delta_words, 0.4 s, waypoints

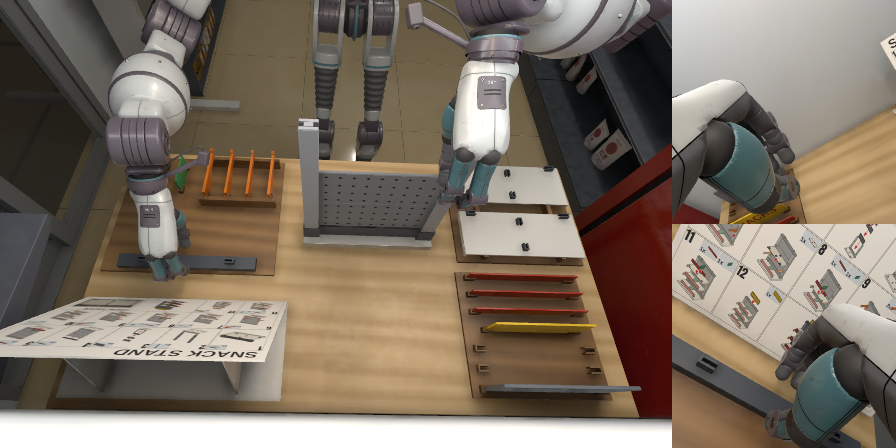R -293 720 294, 0 100 0, 0 0 -100, 38, tips 21 29 153, 30 87 155, 6 87 155. L 186 439 298, 0 99 -17, 0 17 99, 15, tips 22 -40 153, 30 -76 154, 6 -76 154. Base. Camera 1639, 4 89 46, 100 -4 0

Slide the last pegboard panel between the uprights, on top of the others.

R right 0t501500500i499500500 L right 115 down 45 near 110 tipnear 7 cw 1 open 1t500500500i500500500 B500500500
